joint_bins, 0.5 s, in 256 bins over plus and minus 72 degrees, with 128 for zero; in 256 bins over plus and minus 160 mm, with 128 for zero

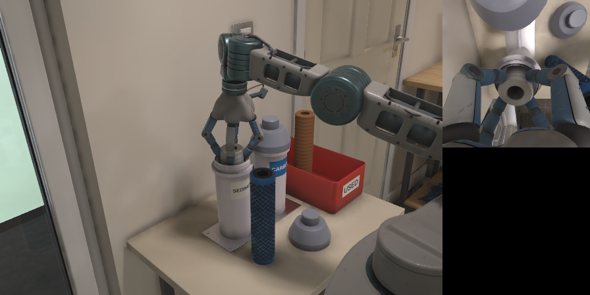R joints 110 -113 66 19 45 89 -161, 542 -184 253, 9 0 -100, -47 88 -4, 51, tips 0 -35 156, 35 0 157, 0 35 157, -36 0 157. Torso joints 593. Camera 6 592 716, 53 -73 -43, -82 -57 -5

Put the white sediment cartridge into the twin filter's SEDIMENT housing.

128 128 128 128 128 128 128 100 128 104 136 164 127 145 127 165 145 92 127 144 128
